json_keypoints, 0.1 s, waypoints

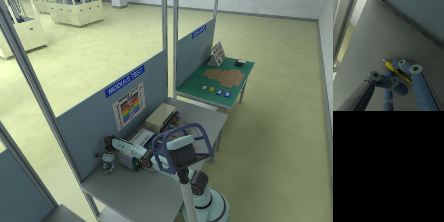R 666 153 23, -8 52 -85, 11 -84 -52, 26, tips 0 29 102, 15 9 146, -15 8 146. Base. Camera -235 744 1350, 40 -69 -61, -87 -49 -1
{"arm": {"points": [675.5, 90.9, 125.3, 663.8, 172.5, 35.1, 669.0, 133.7, 11.1], "thumb": [0.0, 28.7, 102.3], "index": [14.7, 8.5, 146.4], "middle": [-15.1, 8.4, 146.2]}, "base": [0.0, 0.0, 0.000]}

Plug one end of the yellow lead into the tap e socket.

{"arm": {"points": [675.8, 89.7, 120.6, 663.8, 171.6, 30.7, 669.1, 132.5, 6.4], "thumb": [0.0, 28.5, 101.6], "index": [14.1, 8.0, 145.7], "middle": [-15.3, 7.6, 146.8]}, "base": [0.0, 0.2, 0.000]}
